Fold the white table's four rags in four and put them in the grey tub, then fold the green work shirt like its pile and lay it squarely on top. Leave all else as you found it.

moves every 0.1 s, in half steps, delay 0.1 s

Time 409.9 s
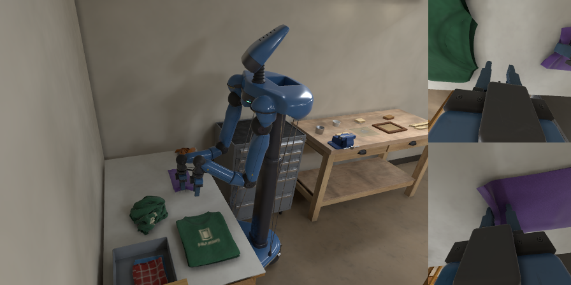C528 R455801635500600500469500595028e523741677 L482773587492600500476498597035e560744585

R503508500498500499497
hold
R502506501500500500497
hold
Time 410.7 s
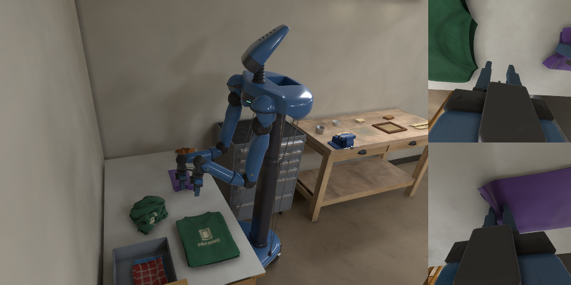C528 R455801635500600500469500595018e523742677 L481773587492600500476498597035e560744585

R501508498500500497497
hold
R502506501500500500497
hold
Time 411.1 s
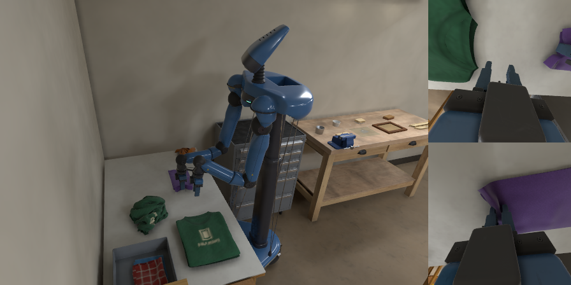C528 R455801635500600500469500595014e522741677 L482773587492600500476498597035e560744585

R502508501500500500497
hold
R502508501498500499497
R502506501
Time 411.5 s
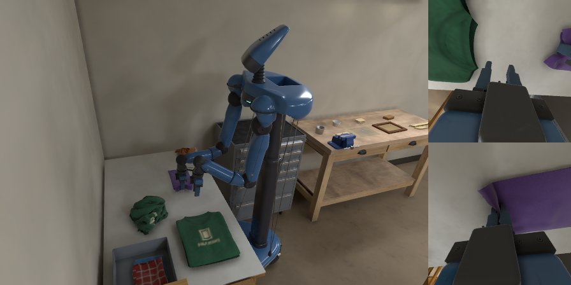C528 R455801635499600500469499595008e523741677 L482773587492600500476498597035e560744585

R502506501501500498500
R500508503
R501508506
R499508507
